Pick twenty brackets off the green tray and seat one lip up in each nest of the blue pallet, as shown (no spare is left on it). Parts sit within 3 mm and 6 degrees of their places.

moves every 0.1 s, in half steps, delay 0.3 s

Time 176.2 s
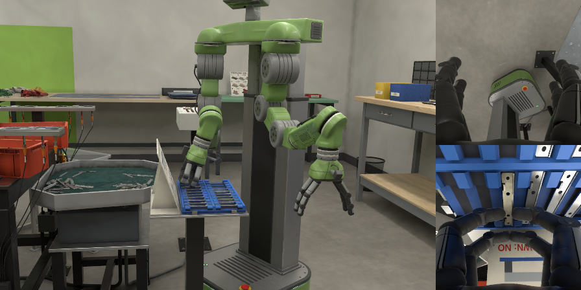C511 R473603609466594494516500401007t519489631i518512631m482509631r482494631e492575683 L578600541500600500401500490126t518574647i518426647m482426647r482574647e560556614

R522470556i500504500
R505482592500502500500
R477492613501510499500i500499500
R453498612503520500500
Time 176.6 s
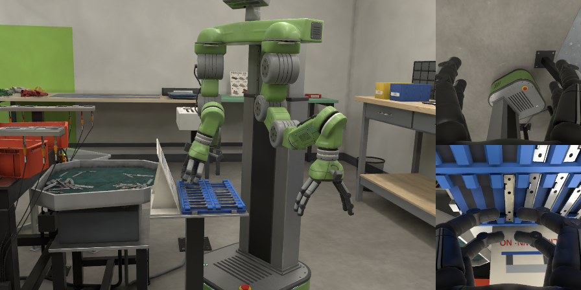C511 R476599611466594494516499401024t519480631i518521631m482518630r482482631e493572687 L578600541500600500401500490126t518574647i518426647m482426647r482574647e560556614

R435506590503538500500
R426514568501556501500
R425520551501564501500
R430524546501564501500
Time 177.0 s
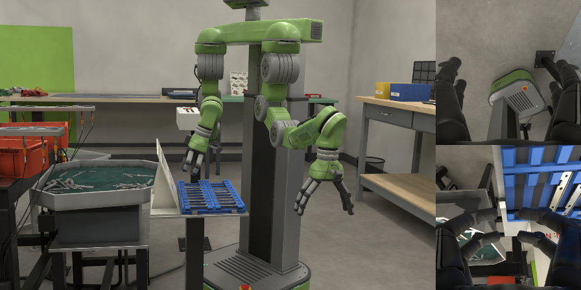C511 R471597634466594497507499400025t519479631i518520631m482520631r482480631e492570706 L578599542500600500401500490126t518574647i518426647m482426647r482574647e560556614

R432524544501566501500
R435524541501566501500
R436526539501564501500
R438526541499564501500
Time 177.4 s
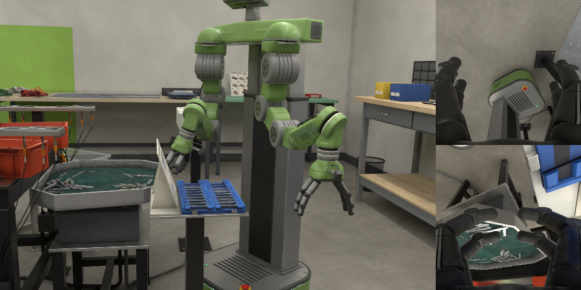C511 R457601643468594511468500405024t519480631i518520631m482520631r482480631e491569707 L578600541500600500401500490126t518574647i518426647m482426647r482574647e560556614

R438524541499564501500
R435524541501564501500
R431522542501562501500
R428522545499562501500
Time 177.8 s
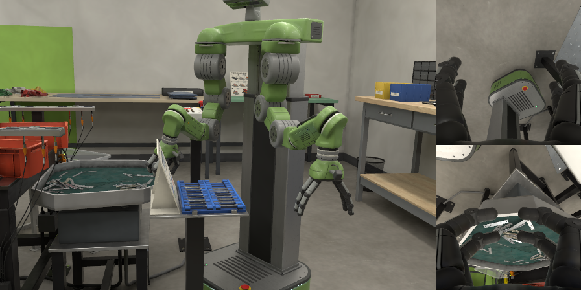C511 R443607653478594526424500435024t519480631i518520631m482520631r482480631e489568703 L578600541500600500401500490126t518574647i518426647m482426647r482574647e560556614

R425526548499560501500
R427530547500552503500
R447534533500534503500
R472536518500518503500
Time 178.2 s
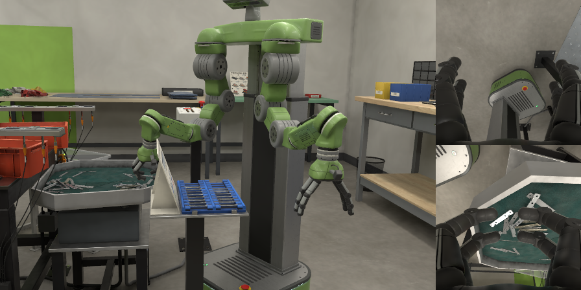C511 R429612662492594533403501475024t519480631i518520631m482520631r482480631e481568698 L578600541500600500401500490126t518574647i518426647m482426647r482574647e560556614

R489524509
hold
hold
hold
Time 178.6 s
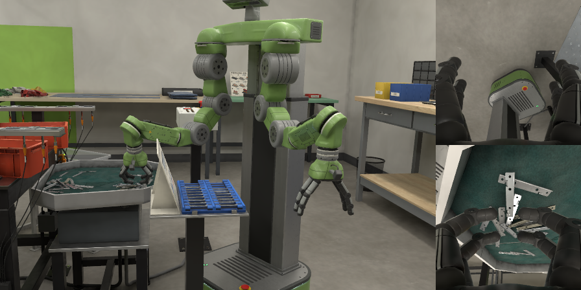C511 R420619668500594535400501497024t519480631i518520631m482520631r482480631e477571697 L578599541500600500401500490126t518574647i518426647m482426647r482574647e560556614

R491500524500494500500
R478500550500488500500e511502521
R463500583500478500500e517504532
R453498606500468500500e521508536
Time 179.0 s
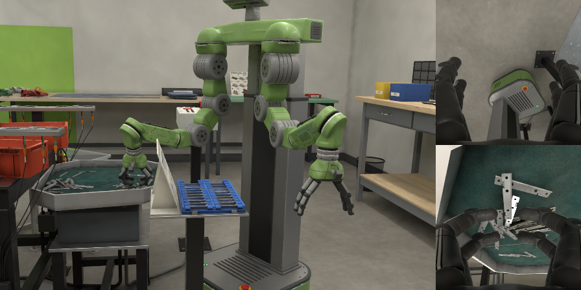C511 R419620668499594534400500497024t519480631i518520631m482520631r482480631e477572697 L578599541500600500401500490126t518574647i518426647m482426647r482574647e560556614

R447500622500460500500e527512536
R445498627500456500500
R445498627501454501500
R445498627501454501500
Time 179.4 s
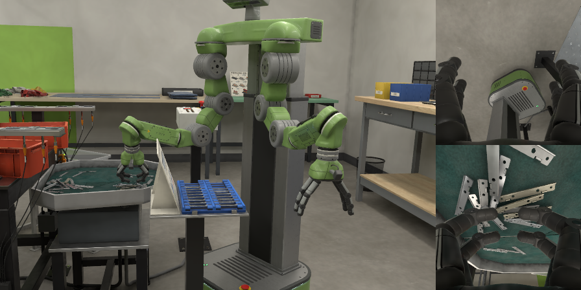C511 R412620684494594534402500483024t519480631i518520631m482520631r482480631e480573702 L578600541500600500401500490126t518574647i518426647m482426647r482574647e560556614

R447500622501458501500
R452502614501464501500
R462504588501474501500
R474508560501484501500
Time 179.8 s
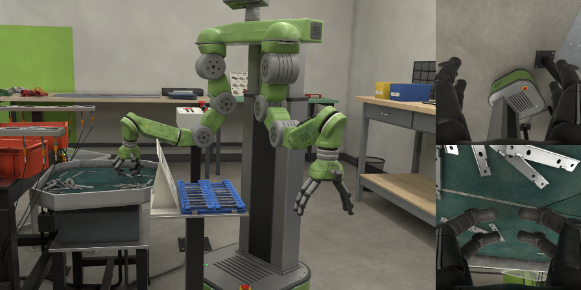C511 R400620710485594529412501452024t519480631i518520631m482520631r482480631e484575708 L578599541500600500401500490126t518574647i518426647m482426647r482574647e560556614

R487504532
R498502511
hold
hold
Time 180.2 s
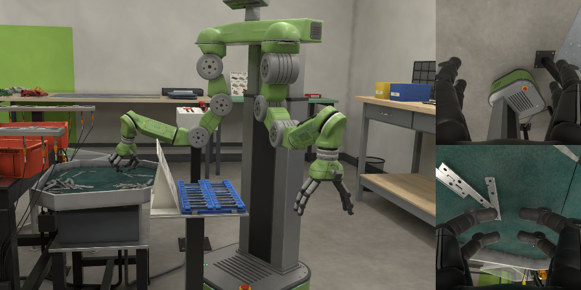C511 R392621728479594526423500436024t519480631i518520631m482520631r482480631e481576710 L578599541500600500401500490126t518574647i518426647m482426647r482574647e560556614

hold
hold
R500500500
hold
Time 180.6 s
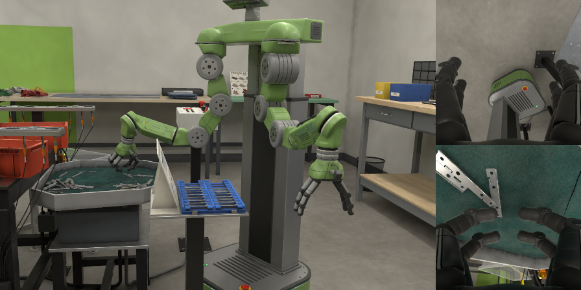C511 R391621730478594526424500435024t519480631i518520631m482520631r482480631e481576710 L578599541500600500401500490126t518574647i518426647m482426647r482574647e560556614

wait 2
R501516501
R501530501
R501530501
R500518500
R497508497
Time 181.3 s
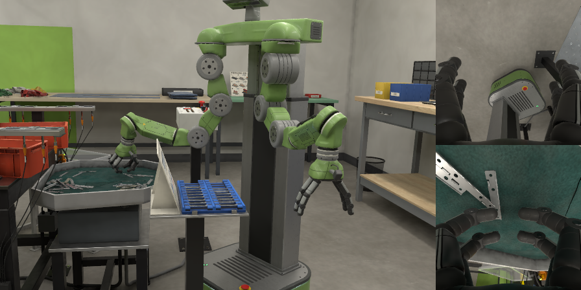C511 R391624730479594526424501435024t519480631i518520631m482520631r482480631e481576710 L578599541500600500401500490126t518574647i518426647m482426647r482574647e560556614

R496506496
R488506489
R482506484
R478504482t500502501
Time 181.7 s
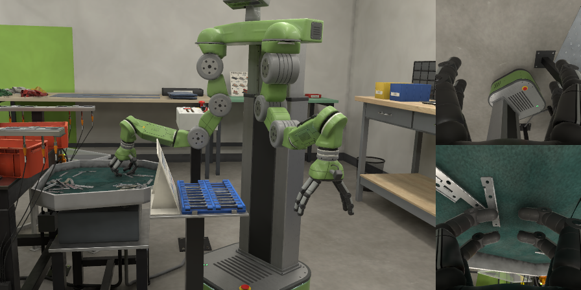C511 R391626729478594526424501435025t519479630i518520631m482520631r482480631e481577710 L578600541500600500401500490126t518574647i518426647m482426647r482574647e560556614

R481502485
R490498490t499502501
R498494496
R510484504
